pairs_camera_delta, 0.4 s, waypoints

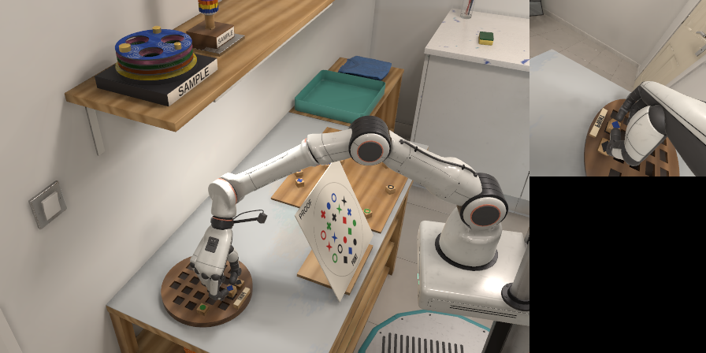R -105 326 1512, 18 79 59, -49 60 -64, 9, tips 24 42 155, 25 83 158, 9 62 97, -14 58 87, -30 57 78. Base. Camera 1971, -2 -80 -60

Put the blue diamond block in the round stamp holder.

position x=-1 y=+10 z=+6 rotation rx=+0.1 ry=+0.1 rz=-0.2 grip=-9 thumb thumb_x=+0 thumb_y=+4 thumb_z=-2 index index_x=+1 index_y=-4 index_z=-2 middle middle_x=+0 middle_y=+0 middle_z=+0 ring ring_x=+0 ring_y=+0 ring_z=+0 little little_x=+0 little_y=+0 little_z=+0 | base forward=+0 left=+0 turn_left=+0.0
